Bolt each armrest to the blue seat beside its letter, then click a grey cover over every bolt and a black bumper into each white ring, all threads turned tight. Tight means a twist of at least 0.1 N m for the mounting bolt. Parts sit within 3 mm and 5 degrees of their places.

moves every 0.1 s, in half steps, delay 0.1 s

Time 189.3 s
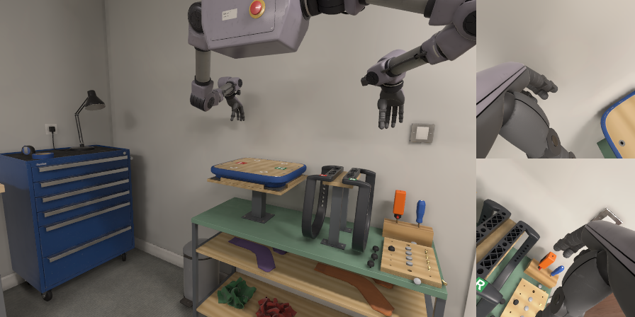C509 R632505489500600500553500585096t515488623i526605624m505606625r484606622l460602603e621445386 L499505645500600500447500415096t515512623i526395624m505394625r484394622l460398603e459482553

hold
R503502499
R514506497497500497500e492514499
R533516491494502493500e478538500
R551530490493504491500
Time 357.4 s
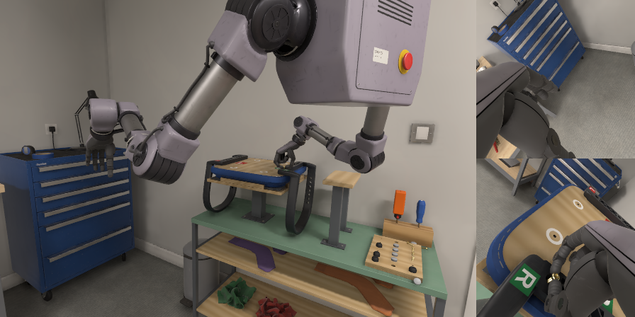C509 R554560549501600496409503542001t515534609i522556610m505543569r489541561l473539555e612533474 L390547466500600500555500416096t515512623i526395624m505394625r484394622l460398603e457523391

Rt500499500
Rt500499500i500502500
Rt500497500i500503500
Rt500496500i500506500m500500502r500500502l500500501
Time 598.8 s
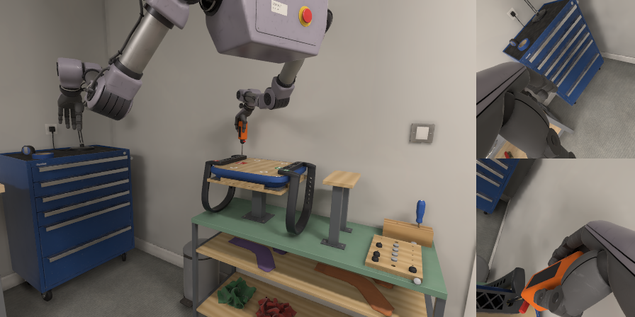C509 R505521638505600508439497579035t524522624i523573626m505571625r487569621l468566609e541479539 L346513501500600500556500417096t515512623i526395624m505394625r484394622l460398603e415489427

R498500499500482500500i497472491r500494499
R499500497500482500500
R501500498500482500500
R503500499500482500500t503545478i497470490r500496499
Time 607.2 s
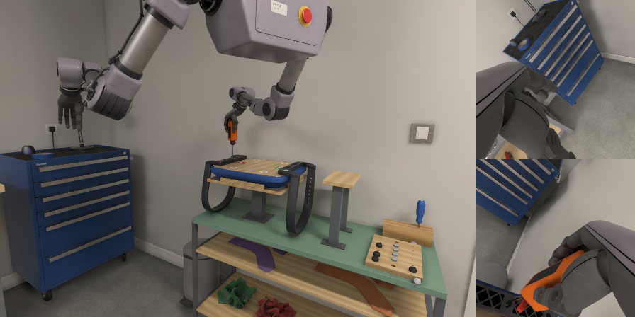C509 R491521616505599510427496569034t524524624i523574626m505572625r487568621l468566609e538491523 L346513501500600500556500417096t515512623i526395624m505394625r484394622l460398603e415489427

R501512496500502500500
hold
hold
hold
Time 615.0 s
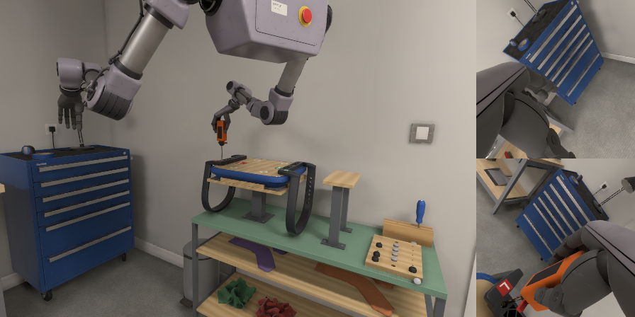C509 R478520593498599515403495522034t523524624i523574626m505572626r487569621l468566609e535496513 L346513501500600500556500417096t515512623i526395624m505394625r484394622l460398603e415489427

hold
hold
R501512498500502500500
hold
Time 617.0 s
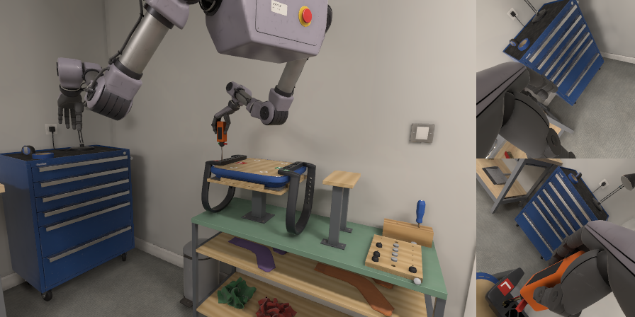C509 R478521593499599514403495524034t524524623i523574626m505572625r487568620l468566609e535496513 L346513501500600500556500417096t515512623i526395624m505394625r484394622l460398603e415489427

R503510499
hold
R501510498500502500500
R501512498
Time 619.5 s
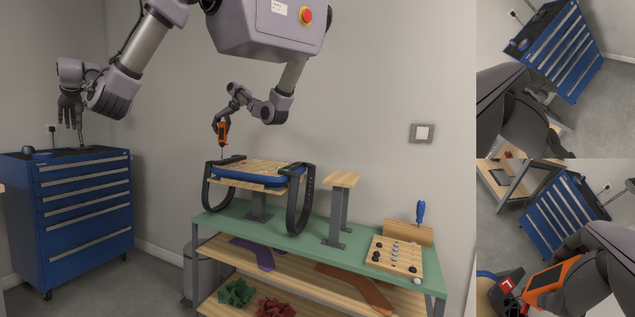C509 R478521593498599514401496515036t519521624i523571626m505571625r487571621l468566609e536495515 L346513501500600500556500417096t515512623i526395624m505394625r484394622l460398603e415489427

R501500498499466502500
R503500499499464502500t509548476i498474491m499487495r500494499
R503500499500464500500t506546477i497471490m499487495r500494499
R504498501500474500500t503544478m499487495r500495499
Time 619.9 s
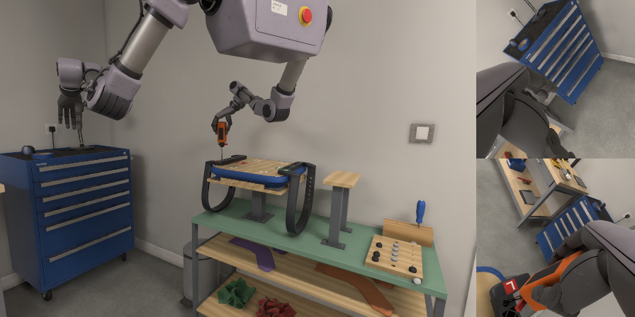C509 R478521593494599513401495487033t529525623i523574626m505571625r487566620l468566609e538492522 L346513501500600500556500417096t515512623i526395624m505394625r484394622l460398603e415489427

R500494500t500542479i497469489r500495499
R500478500
R500458500t497542479
R499448504502498501500t491543480r500497500
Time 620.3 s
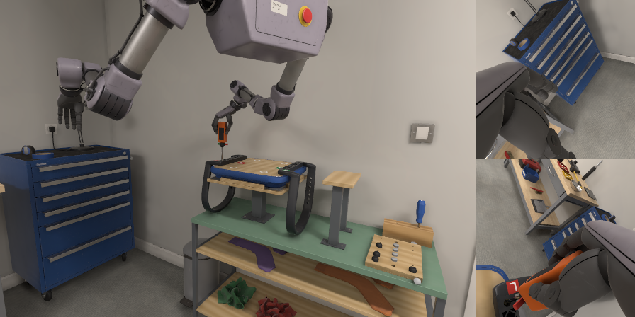C509 R479520592493599512402495482032t531525623i523574626m505570625r488564620l468566609e538491524 L347513501500600500556500417096t515512623i526395624m505394625r484394622l460398603e415490427

R497452507500492500500
R502480501498486499500
R503480499498478499500t497544479i498471490r500494498
R502462501500472500500
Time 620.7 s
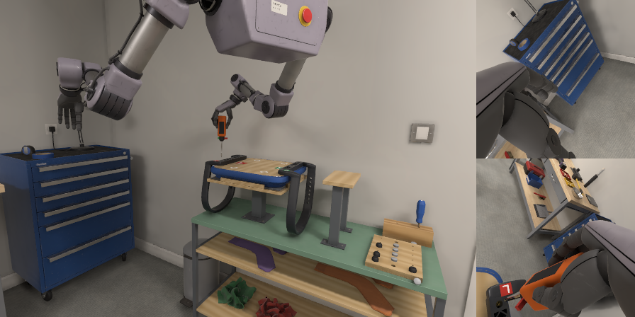C509 R479512593492599511404495472034t524524624i523573626m505571625r487567621l468566609e537488528 L346513501500600500556500417096t515512623i526395624m505394625r484394622l460398603e415489427

R502446501500468500500
R504432500t500545478
R502424501499502502500
R498432499499520502500
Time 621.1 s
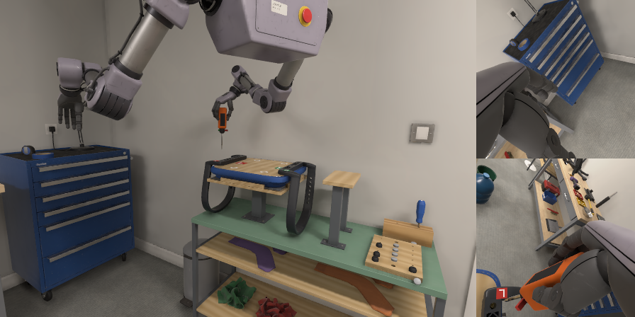C509 R479499593490599510408495461033t526524624i523573626m505571625r487566621l468566609e536483534 L346513501500600500556500417096t515512623i526395624m505394625r484394622l460398603e415489427

R497448501500530500500t500544478
R497466501501530498500
R498474499500526500500
R498484499500516500500t500544478r500495499
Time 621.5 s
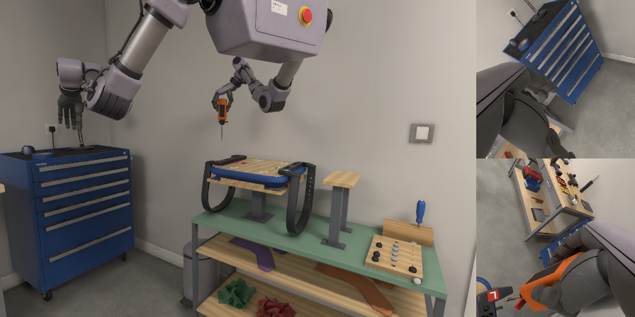C509 R479490593492599512402495480033t527524624i523573626m505571625r488566621l468566609e535484532 L346513501500600500556500417096t515512623i526395624m505394625r484394622l460398603e415489427

hold
hold
hold
hold
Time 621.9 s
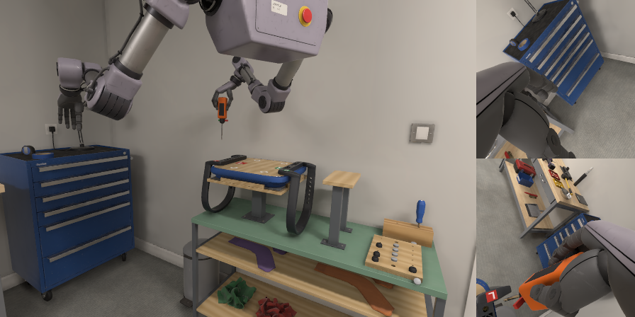C509 R479490593493599512402495482033t529524623i523574626m505570625r488565621l468566609e534484532 L346513501500600500556500417096t515512623i526395624m505394625r484394622l460398603e415489427

hold
Rt499544478i497470490m500488496r500495499
R497498501
hold
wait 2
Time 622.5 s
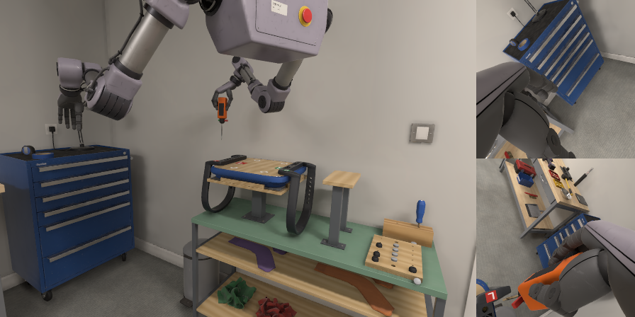C509 R478490593493599512402495482032t531525623i523573626m505569625r488563621l468566609e534484532 L346513501500600500556500417096t515512623i526395624m505394625r484394622l460398603e415489427

B499500500
B493499498
B482497496
B469494493
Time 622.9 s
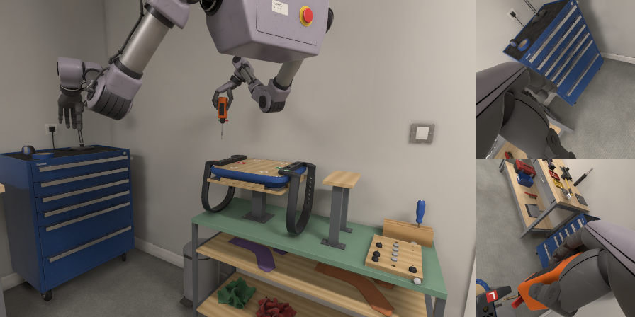C509 R481490591493599513402495483032t531525623i523573626m505569625r488563621l468566609e537484530 L348512500500600500556500417096t515512623i526395624m505394625r484394622l460398603e417489426

B457492491
R503500499 B447490489
R503500499 B440489487
B437489486
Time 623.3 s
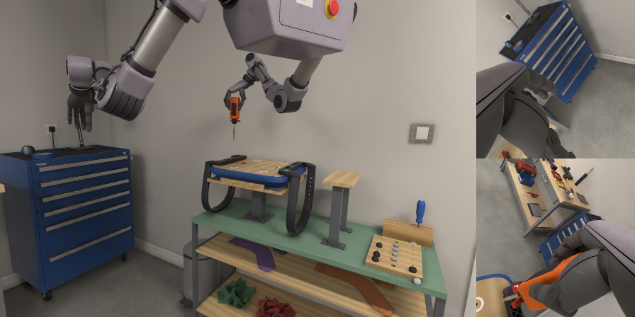C509 R501490577493599513401495486032t531525623i523573626m505569625r488563621l468566609e554484514 L366513490500600500553500415096t515512623i526395624m505394625r484394622l460398603e431489414

B434489485
B436489486
B439489487
B443490487
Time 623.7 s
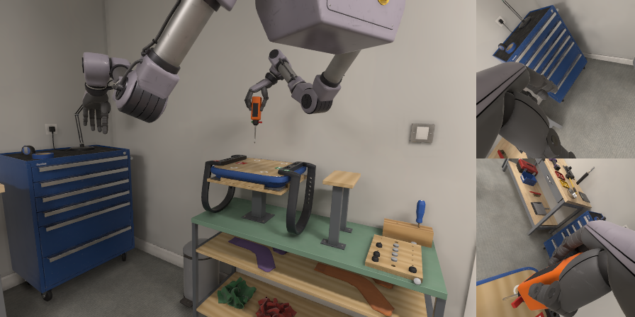C509 R526490557494599513401495490032t531525623i523573626m505569625r488563621l468566609e577484492 L387513476500600500549500413096t515512623i526395624m505394625r484394622l460398603e449489397

B452492489
B462494491
B473495494
B486497497
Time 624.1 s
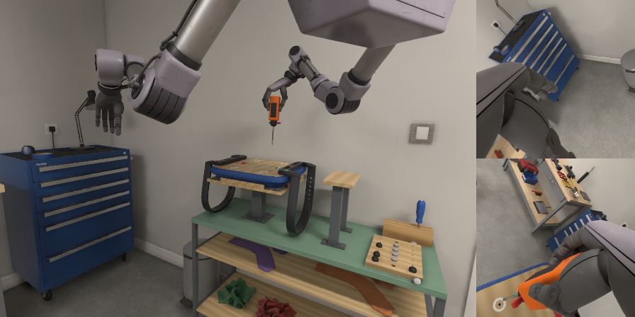C509 R541490544494599513400495493032t531525623i523573626m505569625r488563621l468566609e590484478 L400513467500600500547500412096t515512623i526395624m505394625r484394622l460398603e460489386

hold
hold
hold
hold
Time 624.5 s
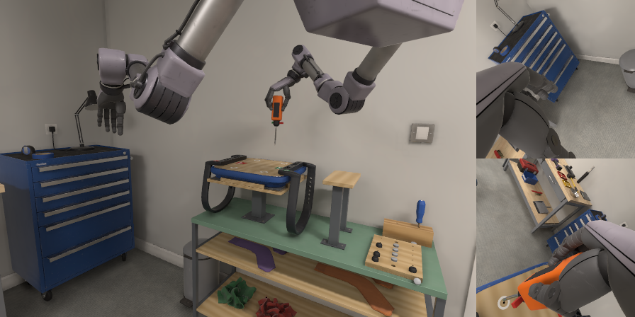C509 R542490544494599513400495493032t531525623i523573626m505569625r488563621l468566609e591484477 L401513467500600500547500412096t515512623i526395624m505394625r484394622l460398603e461489386

hold
hold
R500502500 L500504500
R500514500e500516500 L500516500e500516500
R500530500e499532502 L500534500e500534500
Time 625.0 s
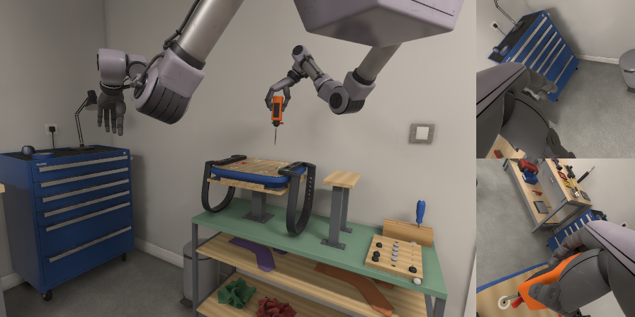C509 R542491544494599513400495493032t531525623i523573626m505569625r488563621l468566609e591485477 L401514467500600500547501412096t515512623i526395624m505394625r484394622l460398603e461490386

R500546500e500546500 L500548500e500546500
R500552500e501546498 L500552500e503546499
R500550500e501546498 L500550500e503546499
R500542500e500542500 L500546500e502544501
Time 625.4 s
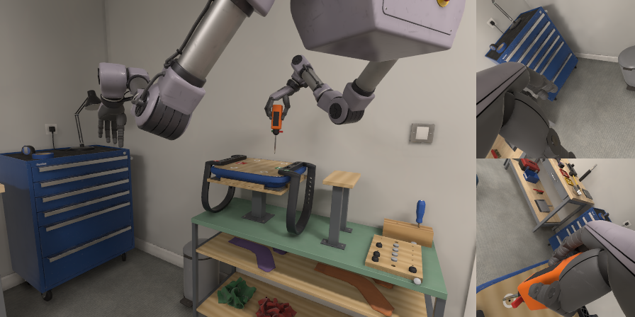C509 R542502544494599513400495493032t531525623i523573626m505569625r488563621l468566609e591495477 L401525466500600500547500412096t515512623i526395624m505394625r484394622l460398603e461500386

R499538502e499542502 L499542502e500542500
R500536500e499540502 L499538502e499542502
R500524500e498534506 L502524501e496538500
hold
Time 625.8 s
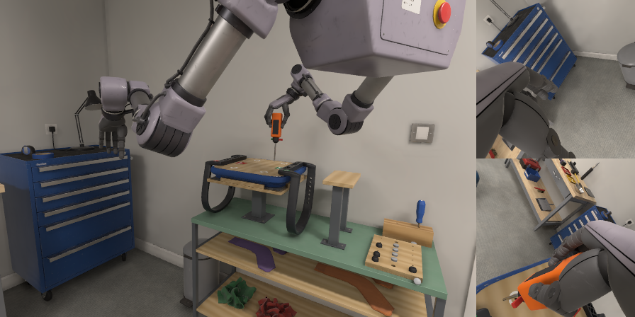C509 R542510544494599513400495493032t531525623i523573626m505569625r488563621l468566609e591503477 L401533467500600500547500412096t515512623i526395624m505394625r484394622l460398603e461509386

hold
L497498501
hold
L500502500
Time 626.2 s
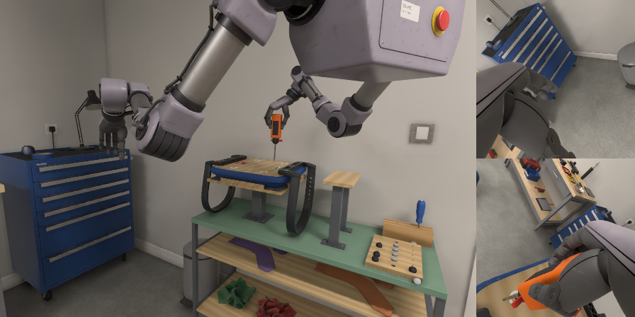C509 R542510544494599513400495493032t531525623i523573626m505569625r488563621l468566609e591504477 L401533467500600500547500412096t515512623i526395624m505394625r484394622l460398603e461509386

R504498500
R519496501503504499500
R539496504505510498500
R561496509508520495500
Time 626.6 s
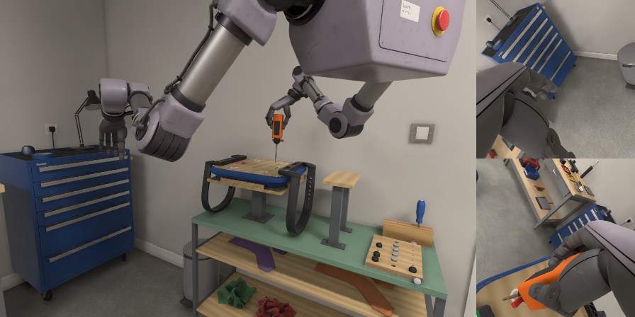C509 R546510544495599515400496496032t531525623i523573626m505569625r488563621l468566609e595505477 L401533467500600500547500412096t515512623i526395624m505394625r484394622l460398603e461509386

R577498512511528494500
R587498514511534494500
R593498515513536494500
R593500515514536492500
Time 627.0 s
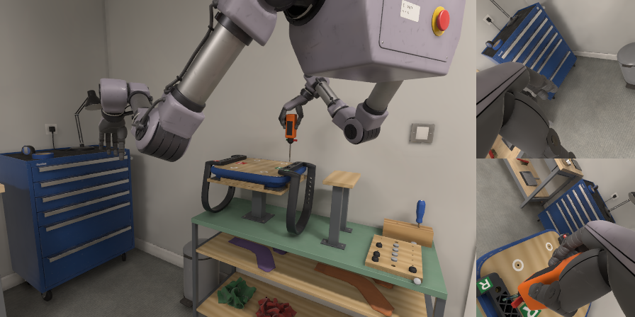C509 R564509547504597523402499519032t531525623i523573626m505569625r488563621l468566609e610509474 L401533467500600500547500412096t515512623i526395624m505394625r484394622l460398603e461509386

R591502514514534492500
R592506512512534492500
R592510512511534494500
R594514513511536494500
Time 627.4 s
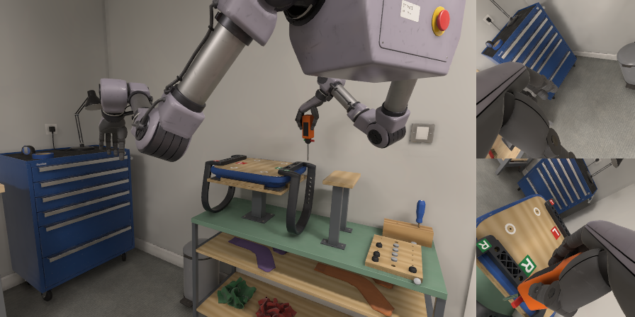C509 R584511551516594529410502543032t531525623i523573626m505569625r488563621l468566609e629509469 L401533467500600500547500412096t515512623i526395624m505394625r484394622l460398603e461509386

R594516513511536494500
R596520511512536492500
R594524511511536494500
R596528511511536494500
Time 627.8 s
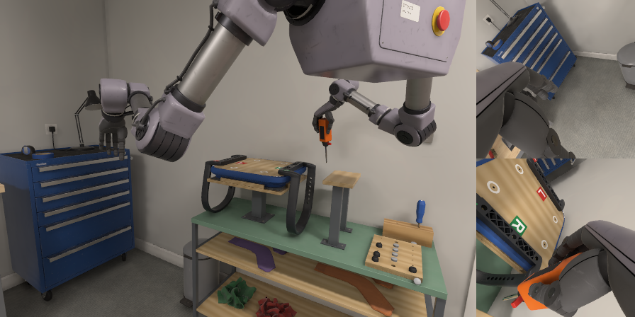C509 R604515553528591531425501566032t531525623i523573626m505569625r488563621l468566609e648505462 L401533467500600500547500412096t515512623i526395624m505394625r484394622l460398603e461509386

R597530510508536495500
R597534505508536495500
R596540501508538497500
R594548496504538500500
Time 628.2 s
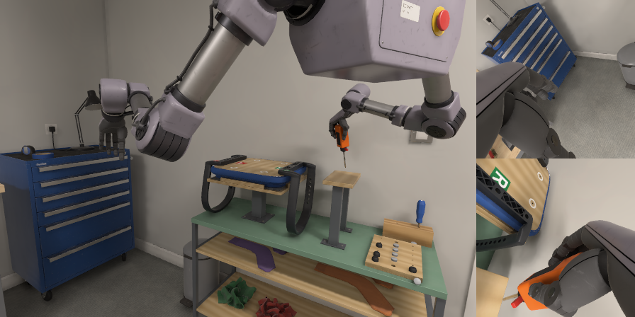C509 R626523554539588527445499584032t531525623i523573626m505569625r488563621l468566609e664498455 L401533467500600500547500412096t515512623i526395624m505394625r484394622l460398603e461509386

R589552492503536503500
R586558484502538505500
R581562478501536509500
R578564475500536511500
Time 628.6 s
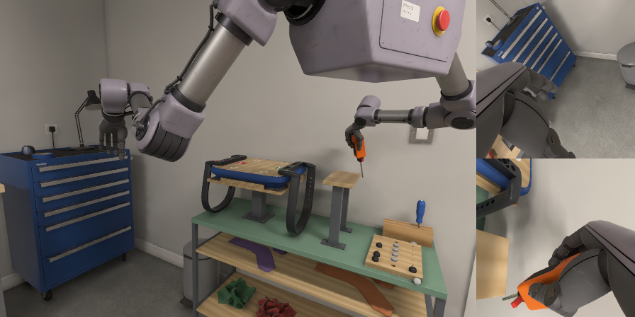C509 R644536551541590517469496595032t531525623i523573626m505569625r488563621l468566609e674490449 L401533467500600500547500412096t515512623i526395624m505394625r484394622l460398603e461509386

R577564474499536513500t496543479i498471490m500490496r500496498
R575566471499536515500
R574564471501534515500
R575562471501534515500r500494498
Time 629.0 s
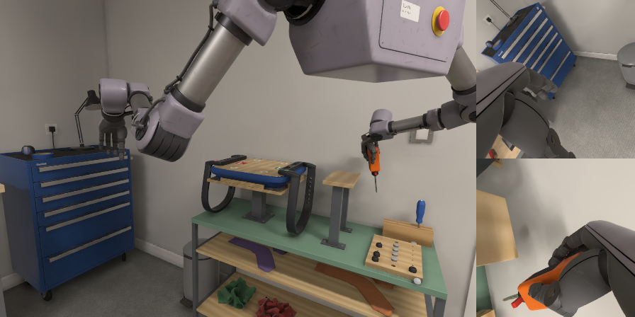C509 R660550545534594507495494600032t531525623i523573626m505569625r488563620l468566609e679486445 L401533467500600500547500412096t515512623i526395624m505394625r484394622l460398603e461509386

R580562475500534517500
R584558481501532520500
R589556487504532519500
R586556493504530517500
